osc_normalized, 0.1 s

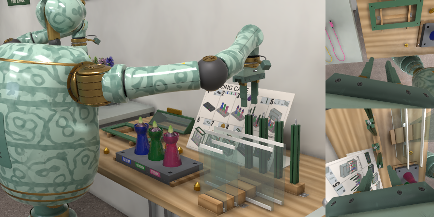R 577 -374 265, 0 0 -100, -100 2 0, 42. L 402 408 317, 0 0 -100, -34 -94 0, 34. Base. Camera -521 -1230 600, 62 74 -24, 76 -65 -5

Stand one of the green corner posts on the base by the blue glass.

[-0.001, -0.003, -0.004, -0.004, 0.006, -0.001, 0.23, 0.000, 0.000, 0.000, 0.000, 0.000, 0.000, 0.38, 0.000, 0.000, 0.000]
